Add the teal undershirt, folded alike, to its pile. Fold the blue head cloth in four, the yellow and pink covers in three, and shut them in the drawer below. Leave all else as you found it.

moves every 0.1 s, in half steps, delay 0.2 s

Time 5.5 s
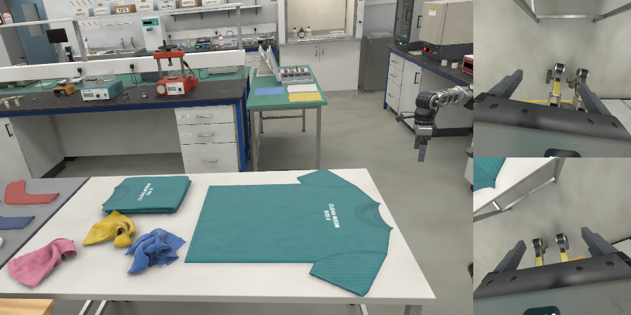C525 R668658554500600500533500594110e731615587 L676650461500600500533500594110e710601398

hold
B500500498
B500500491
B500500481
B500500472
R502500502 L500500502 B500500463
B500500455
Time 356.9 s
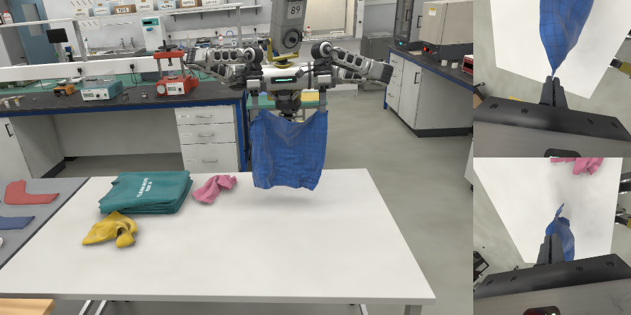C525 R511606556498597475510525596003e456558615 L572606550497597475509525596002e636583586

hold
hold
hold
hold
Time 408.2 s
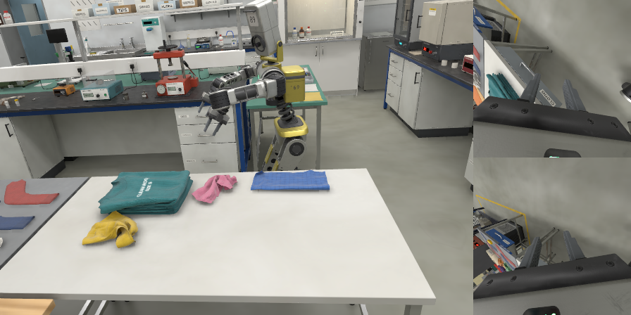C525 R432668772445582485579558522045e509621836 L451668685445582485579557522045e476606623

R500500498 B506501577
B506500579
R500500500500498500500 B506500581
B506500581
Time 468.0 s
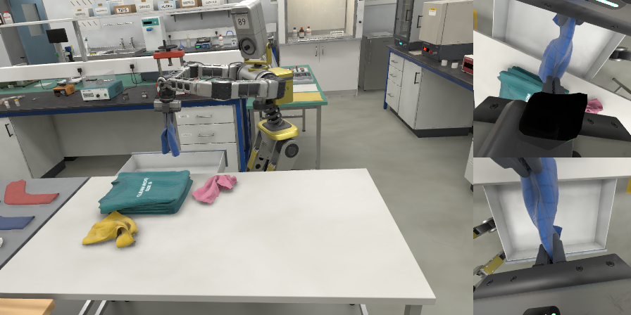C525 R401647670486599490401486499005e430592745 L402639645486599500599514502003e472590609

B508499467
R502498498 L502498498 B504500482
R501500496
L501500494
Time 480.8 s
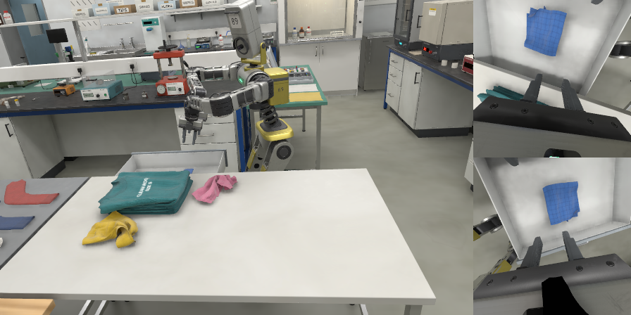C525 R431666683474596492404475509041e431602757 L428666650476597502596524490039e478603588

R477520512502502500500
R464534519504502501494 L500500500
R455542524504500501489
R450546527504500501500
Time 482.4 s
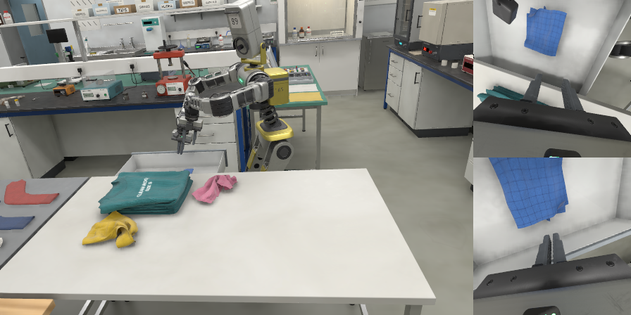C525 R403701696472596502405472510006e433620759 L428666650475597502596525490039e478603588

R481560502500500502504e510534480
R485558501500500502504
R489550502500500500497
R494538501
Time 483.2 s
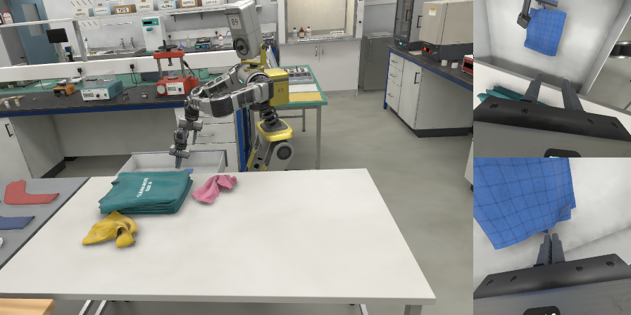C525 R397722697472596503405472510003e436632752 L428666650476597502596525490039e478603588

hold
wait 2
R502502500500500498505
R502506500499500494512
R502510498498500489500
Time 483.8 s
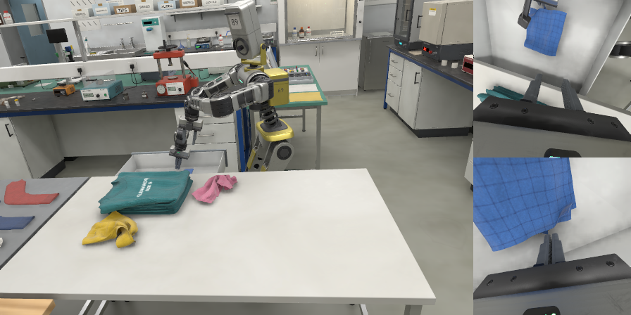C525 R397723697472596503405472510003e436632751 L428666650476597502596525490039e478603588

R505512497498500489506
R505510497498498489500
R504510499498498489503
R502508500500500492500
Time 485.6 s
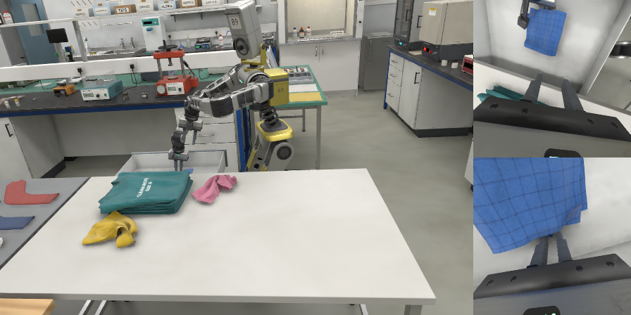C525 R398728696484599502402484509018e438636748 L428666650476597502596525490039e478603588

R500504500498500500496
R498504500
R498504502500500500495
R500504500
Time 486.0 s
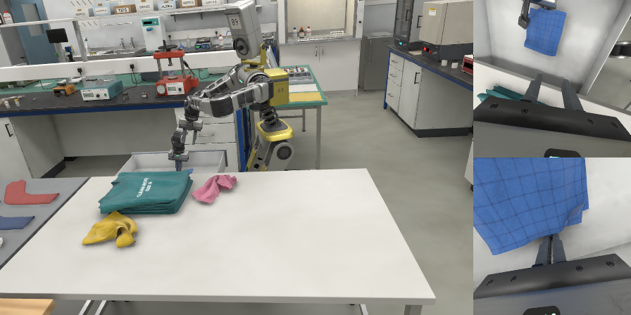C525 R398729696484599501402484509006e439637748 L428666650476597502596525490039e478603588

R500504500
hold
hold
R500504502
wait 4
R495504503
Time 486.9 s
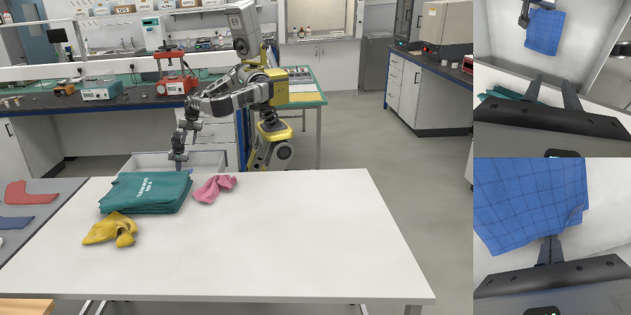C525 R398729696484599501402484509001e439637747 L428666650475597502596525490039e478603588

R491504504502502502500
R487502506501502504500
R482502507503500507500
R476500508503500507500
R476500506501500506500
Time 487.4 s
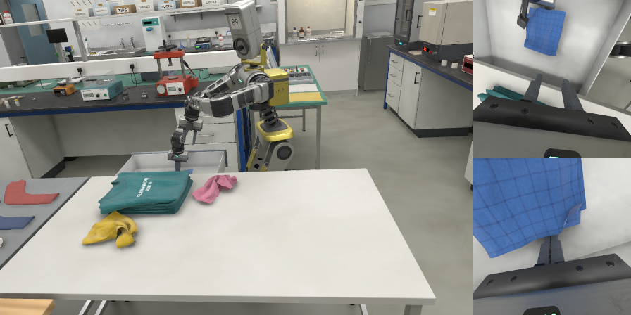C525 R396729697483598501402482510001e439637747 L428666650475597502596525490039e478603588

R479500504501500506500
R479500502501500506500
R479500502500500508500
R477500502500500508500
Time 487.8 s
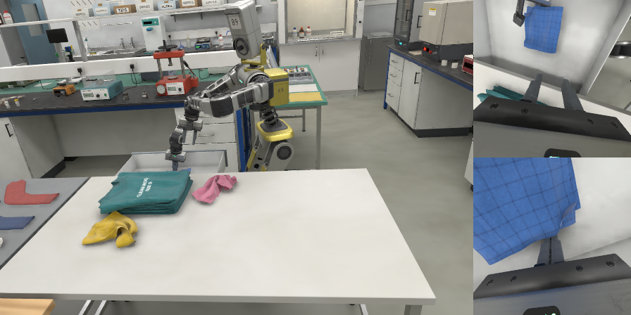C525 R391729698478597502403478510001e439637746 L428666650476597502596525490039e478603588

R479500502501500506500
R484500501501500504500
R488500500
R492500498500500502500
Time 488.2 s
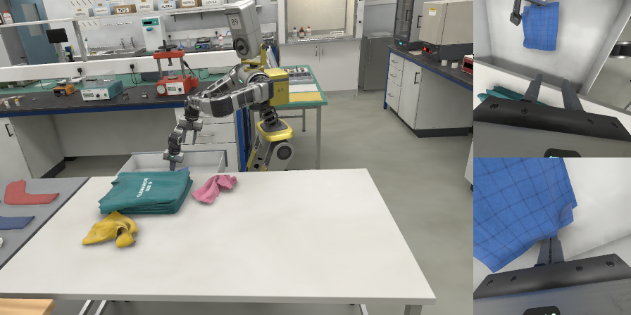C525 R386729698473596503404472510001e440638744 L428666650476597502596525490039e478603588

R496500499500500502500
hold
hold
hold
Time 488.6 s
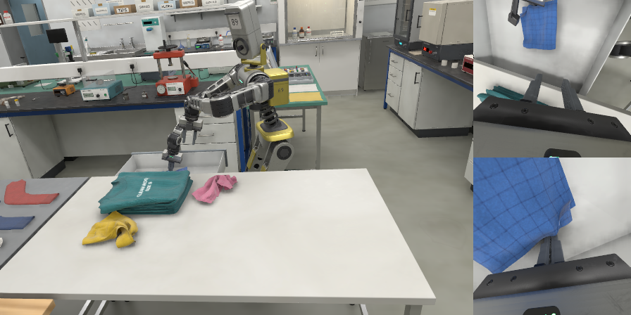C525 R385729698471596503405471510001e440638743 L428666650476597502596525490039e478603588

L489508506500498498500
L475520515501496496500
L459534525501494494500
L450542529499492494500
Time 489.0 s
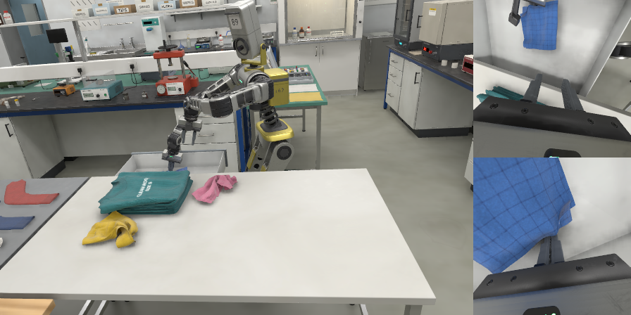C525 R385729698471596503405471510001e440638743 L425668652477597502597523492039e475604590

L448546529500492492500
L452548527500492492500
L456550526501492494500e463520552
L459552525501492494500e467524553
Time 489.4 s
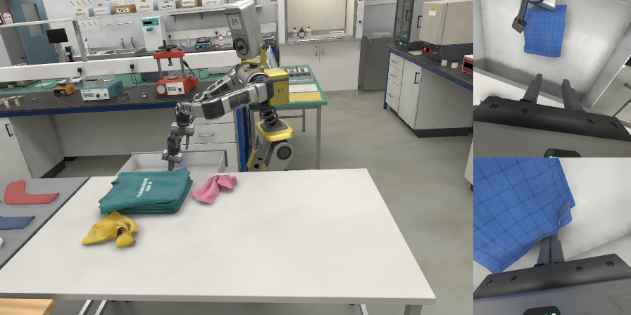C525 R385729698471596503405471510001e440638743 L415676657482598500598518497039e468608598

L463552521501490494500
L470554521502490492500
L474554517500492492500
L479556516499492494500
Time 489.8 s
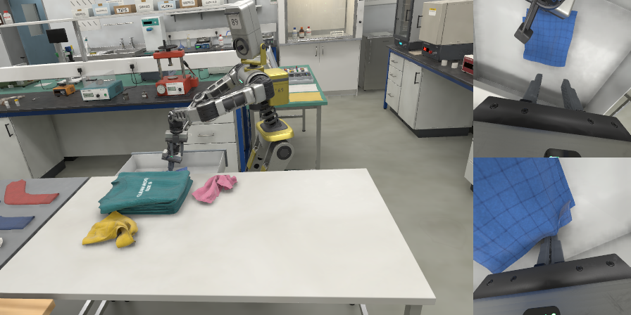C525 R385729698471596503405471510001e440638743 L407688662488599500599512503039e461614609

L487556514499492494500
L492558511501492494500
L497560507501494496500
L499562506
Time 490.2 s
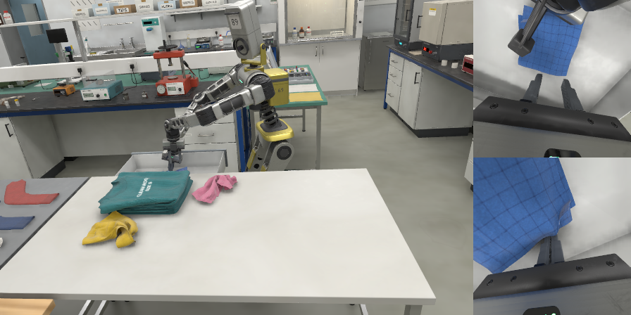C525 R385729698471596503405471510001e440638743 L403700665494600499599506509039e458621619

L501564506
L501564504e503530529
L502560502
L500552502
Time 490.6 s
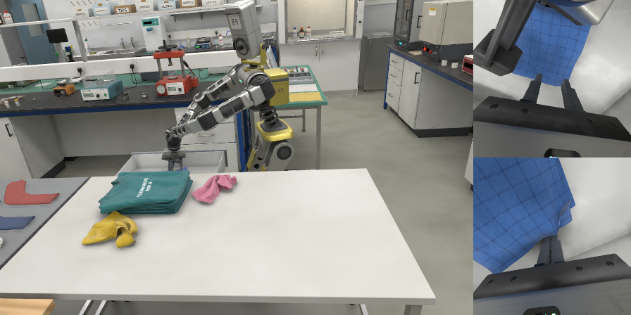C525 R385729698471596503405471510001e440638743 L403715667495600499599505511039e459631628

L500542502
L500528502
L498514500
L500504500
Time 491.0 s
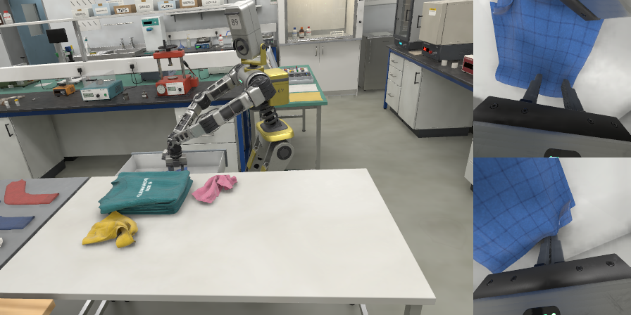C525 R385729698471596503405471510001e440638743 L403724667495600499599505511039e460636633

hold
hold
hold
L500504500
L500506500
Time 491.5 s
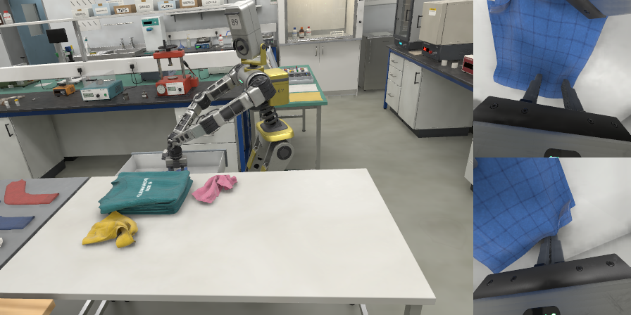C525 R385729698471596503405471510001e440638743 L403725667495600499599505511039e460636633

L500508500
L498506500
L500506500
L500506500
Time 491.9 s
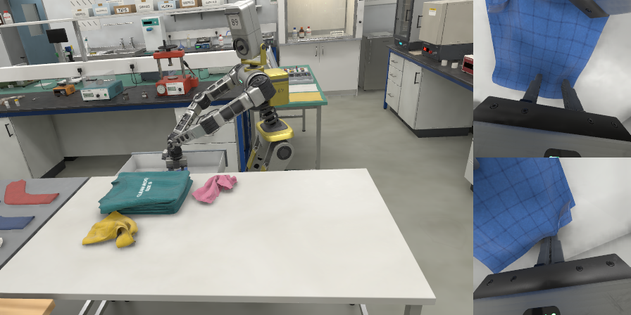C525 R385729698471596503405471510001e440638743 L403726667495600499599505511039e460637634

L500508500
L500506500
L500504500
L500504500
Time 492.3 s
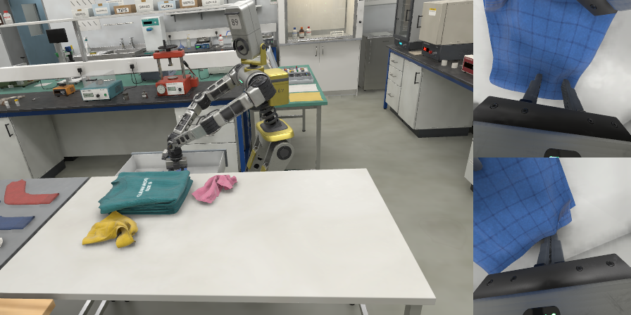C525 R385729698471596503405471510001e440638743 L403728667495600499599505511039e460638635

hold
L500504500
hold
hold
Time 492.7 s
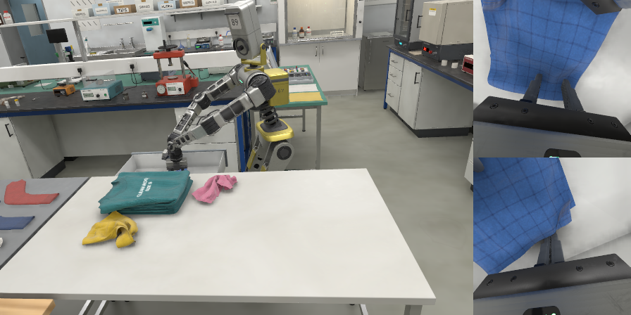C525 R385729698471596503405471510001e440638743 L403728667495600499599505511039e460638636

hold
L500502500
R498500500500500502500
R494500499501500504500 L500504500
R488500500501500506500
R484498497500500508500 L500504500
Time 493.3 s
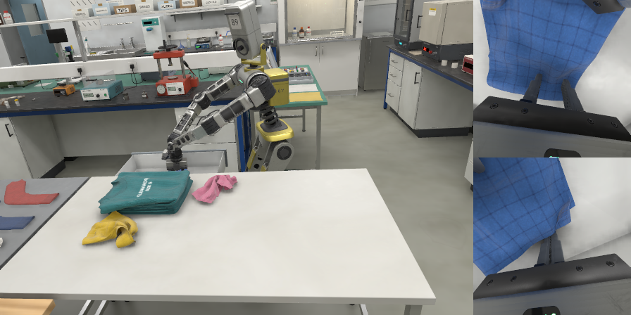C525 R385729698471596503405471510001e440638743 L403729667495600499599505511039e460638636

R480498496502500513500 L500504500
R480498496502500513500 L500504500
R480498498502500513500 L500504500
R480498498502500513500 L500506500
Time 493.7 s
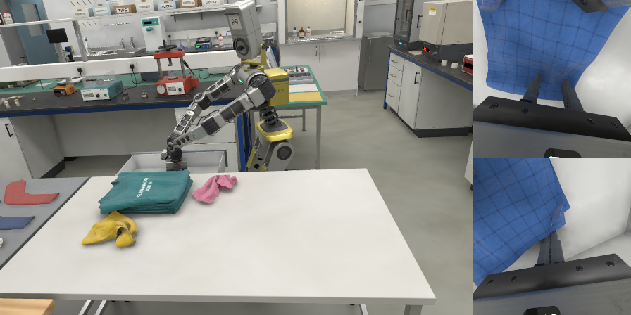C525 R381729698465593504407464510001e440638742 L403729667495600499599505511039e461639637

R480498496502498513500
R480498496502498513500
R480498498500500510500
R482500499500500508500
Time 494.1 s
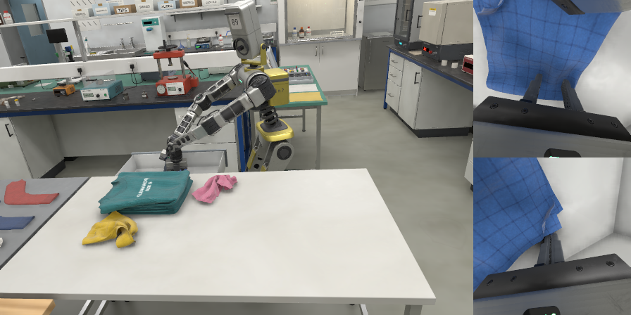C525 R377728697455589505411455509001e441639739 L403729667495600499599505511039e461639637

R484498499500500508500
R490500498501500506500
R492500500501502504500 L500508500
hold
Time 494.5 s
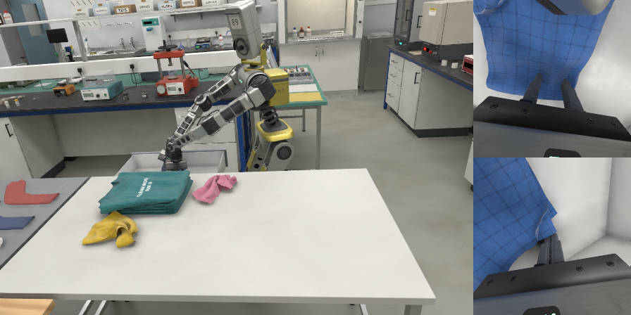C525 R374728696450586505414450508001e442640737 L403729667495600500599505511039e461639637

L502506498
hold
hold
R497498504500500502510 L500508498
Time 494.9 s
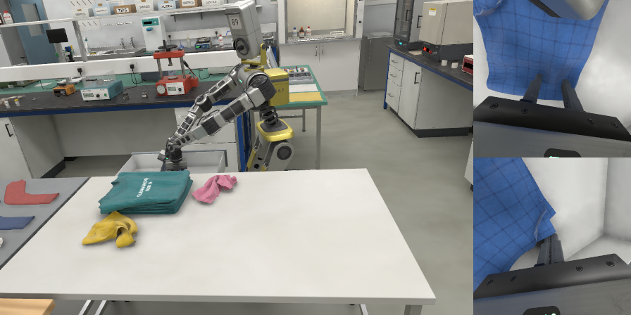C525 R373728696449586505415449509001e443640736 L403729667495600500599505511039e461639637

R497498504500500502508
R495498505
R498496502500498500506
R496494501
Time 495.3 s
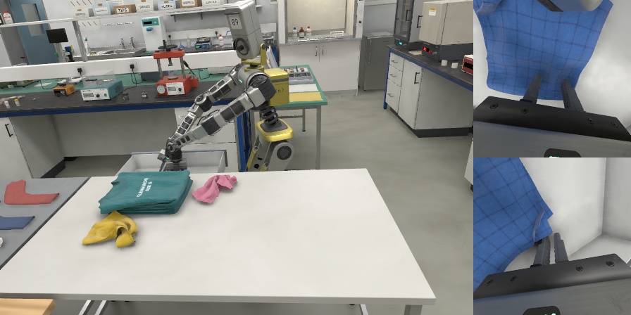C525 R373727697448585505415448509009e442640737 L403729667495600500599505511039e461639638

R498496502502500500505
R498498502
hold
hold
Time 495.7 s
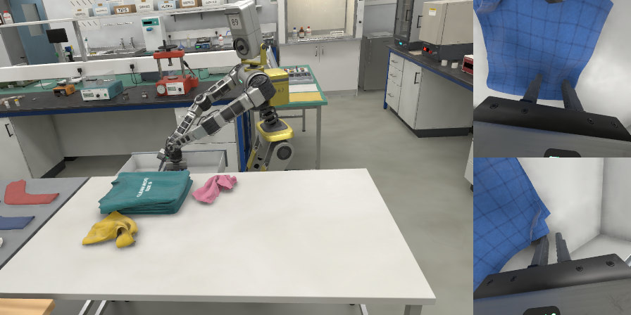C525 R372726698448585505415448508016e442639738 L403729667495600500599505511039e461639638

hold
R502492511498500498503 L502498498
R502480519499500496506 L504486499
R504466519499500494500e476464542 L502470498
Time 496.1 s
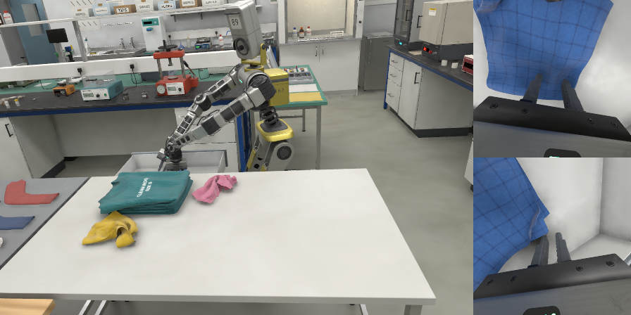C525 R372726698449586505415448508019e441638740 L403729667495600500599505511039e461639637

R510458510499500494500e477460536 L503458496500502502500
R518454503499500494500e479460535 L506452491
R525454497500500492505 L507452487
R534452492500500492500 L505452483
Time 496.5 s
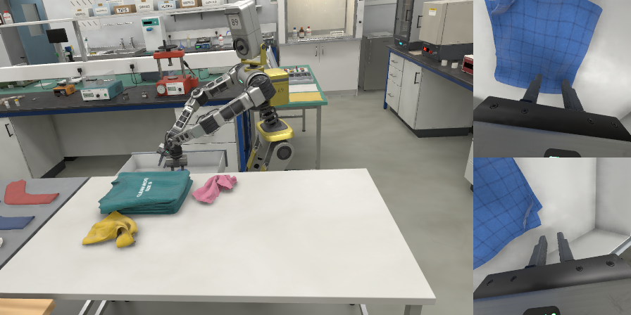C525 R374718701451587505413451509022e437632746 L404722667494600499599506510039e460636632

R538452491499500494500 L506452481
R543452490499500494500 L508450479
R543454490500500492505 L508450479
R538454491498500491500 L510452480e503466466
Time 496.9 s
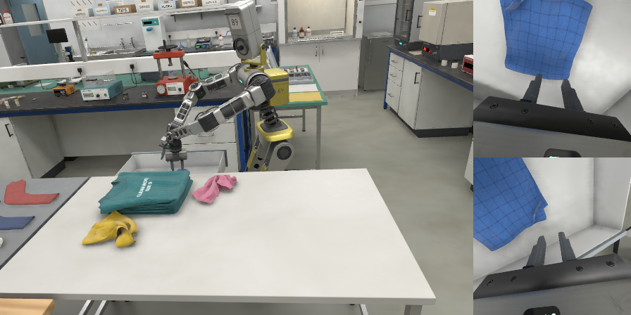C525 R381708700456590504411456509027e434625753 L405712663494600499599506510039e460630622

R534454490498500491500 L510452482500500500500
R533454488498500491500 L512452482500500502500
R533454486496500491500 L514452480499502504500
R533454488496500491500e496472511 L516452479499502504500
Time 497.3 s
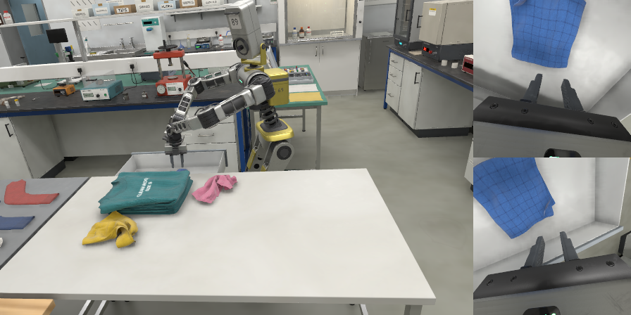C525 R389698697461592503408461509032e432618758 L407701658494600499599506510039e461623614

R533456488496498491504e496470509 L518452481499500504500
R531456486495498493500 L520452481499500504500
R532456484495500493500 L522452480499502504500
R532454482496500491500 L525452478
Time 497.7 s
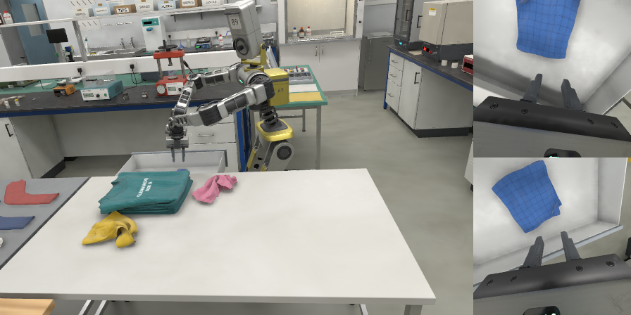C525 R397688695467594499406467510036e431613761 L411691654490599499599510510039e464617606

R532454482496498491500 L527452479500502502500
R530456481496498491500 L529452479499500504500
R530456481496500491503 L530454479499500504500
R530456481498500491500 L531454477501502504500
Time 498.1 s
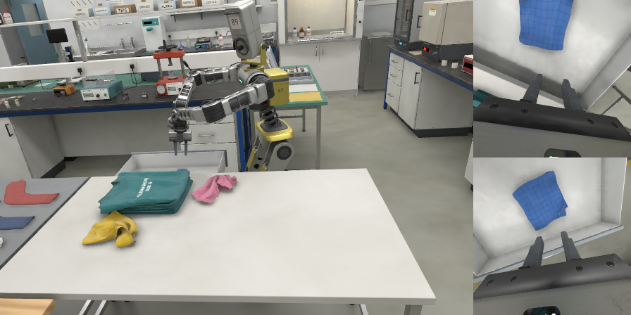C525 R403678691473596496404473510036e431608762 L416680650487599499599513508039e469611598

R530456479498498491500 L531454477501502504500e531468467
R528462481495498493500 L530456479e528470473
R523466484495498493500 L528464483500500502500
R517474487 L521474488
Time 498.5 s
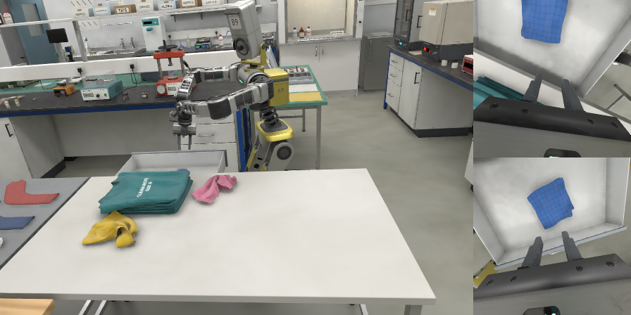C525 R411668686479598492403480510039e431604761 L424669644484599499598516508039e477604589

R512482490498500498500 L514482491
R507492495 L507490495
L502496500500502500500
L500500500
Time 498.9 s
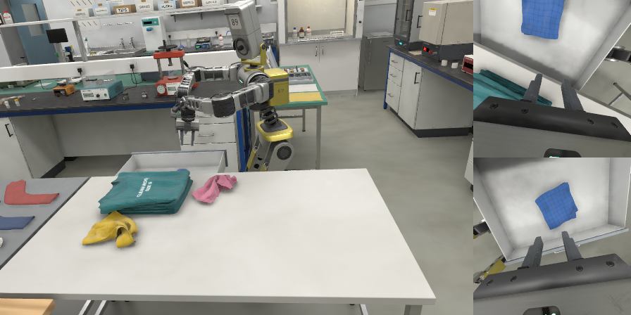C525 R414664684482598491402483510039e431602761 L427665642483599499598517508039e480603586

hold
B499500500
B491500500
B479500500
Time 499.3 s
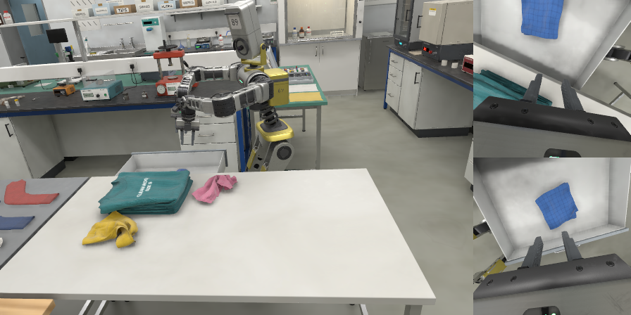C525 R414664684482598491402483510039e431602761 L427664642483598499598517507039e480602586

R502498500500500500500 B471500500
B476500500
B489500501
R496504499 B499500507
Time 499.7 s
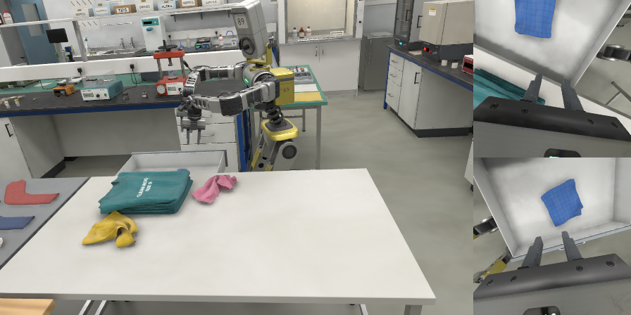C525 R424663686482598491402483510039e440602762 L437664644482598499598518507039e490602588

B502500518
B501500530
R502498498 B500500541
L502500498 B500500550
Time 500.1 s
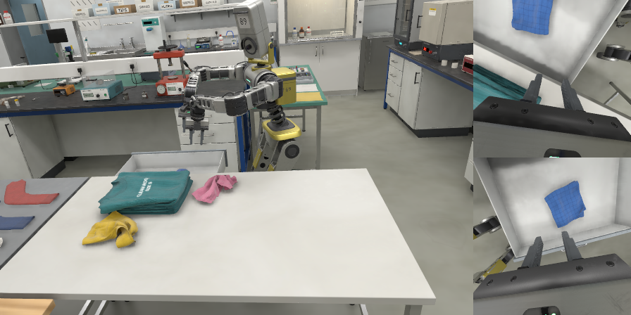C525 R424664682482598490402483507039e439602760 L439664641483599498598517510039e493602587

R500500498 B500500559
R500500498 B500500566
L500500498500498500500 B500500572
B500500576
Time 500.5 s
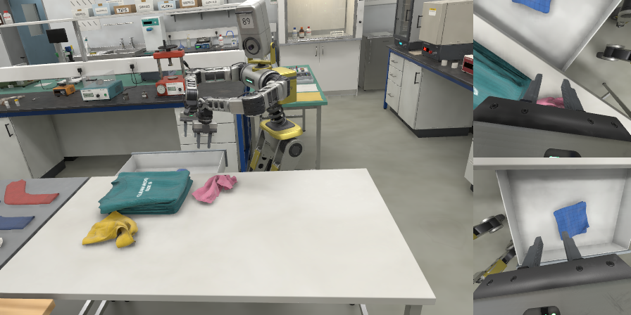C525 R429664664484598488402483491039e432602745 L451664626483598496595517526039e511602581

R500500500 B500500578
B500500579
B500500578
B500500576
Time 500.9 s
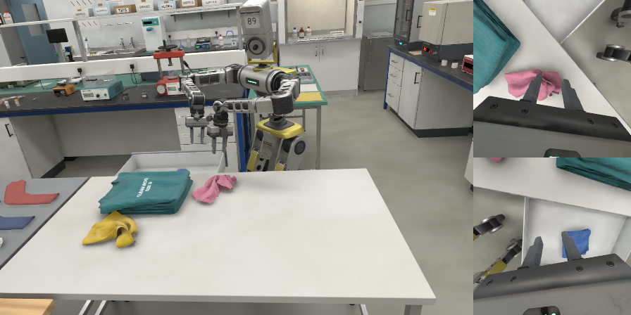C525 R441664640487598484407483469039e426602720 L471664608485598492586517547039e539602579

B500500571
B500500565
B500500558
B500500549
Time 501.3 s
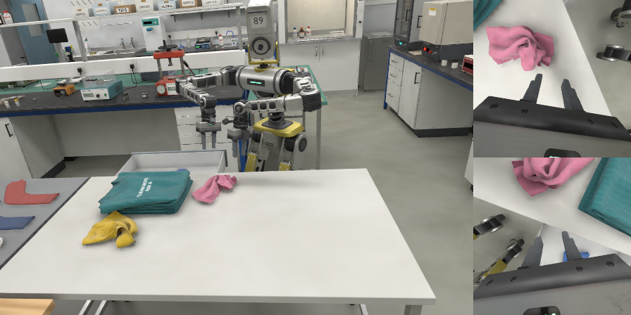C525 R459664619491598482417483447039e425602689 L496664595487598488572517567039e573602584

B500500540
L498500502 B500500529
B500500518
R498500502 L496500501498502500500 B500500508
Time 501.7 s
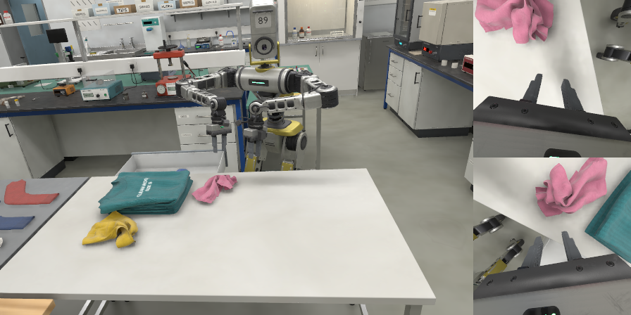C525 R470664610494598481424483438039e428602678 L509664591489598487564517575039e585602588

L498500500 B504500508
B510500517
B518501531
B525501544
